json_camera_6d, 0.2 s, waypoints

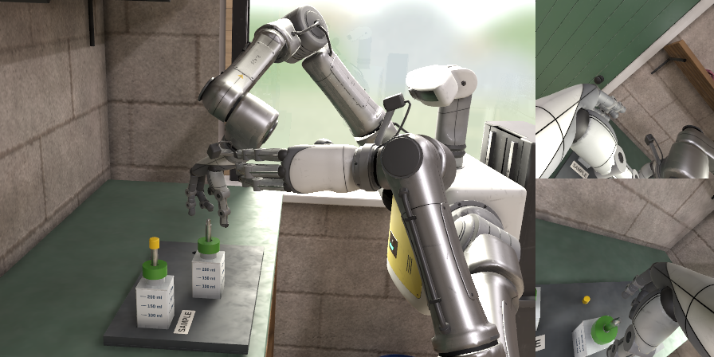R -119 71 1190, -3 96 29, -69 -23 69, 55, tips 11 7 136, 23 97 137, 5 60 119, -11 44 71. L 17 -38 915, -43 -13 90, 90 -19 40, 104, tips 9 10 133, 25 -112 135, 7 -113 135, -11 -113 131. Camera 1466, 3 -96 -29
{"right": {"position": [-0.119, 0.071, 1.190], "rotation": [-0.727, 0.173, -0.665, -0.686, -0.232, 0.690], "gripper": 0.055, "thumb": [0.011, 0.007, 0.136], "index": [0.023, 0.097, 0.137], "middle": [0.005, 0.060, 0.119], "ring": [-0.011, 0.044, 0.071]}, "left": {"position": [0.017, -0.038, 0.915], "rotation": [-0.113, -0.973, -0.199, 0.898, -0.185, 0.399], "gripper": 0.104, "thumb": [0.009, 0.010, 0.133], "index": [0.025, -0.112, 0.135], "middle": [0.007, -0.113, 0.135], "ring": [-0.011, -0.113, 0.131]}}

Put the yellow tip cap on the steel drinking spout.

{"right": {"position": [-0.118, 0.070, 1.190], "rotation": [-0.727, 0.173, -0.665, -0.686, -0.232, 0.690], "gripper": 0.073, "thumb": [0.009, -0.010, 0.133], "index": [0.017, 0.112, 0.135], "middle": [0.006, 0.047, 0.082], "ring": [-0.011, 0.044, 0.072]}, "left": {"position": [0.017, -0.038, 0.915], "rotation": [-0.112, -0.974, -0.198, 0.898, -0.184, 0.399], "gripper": 0.104, "thumb": [0.009, 0.010, 0.133], "index": [0.025, -0.112, 0.135], "middle": [0.007, -0.113, 0.135], "ring": [-0.011, -0.113, 0.131]}}
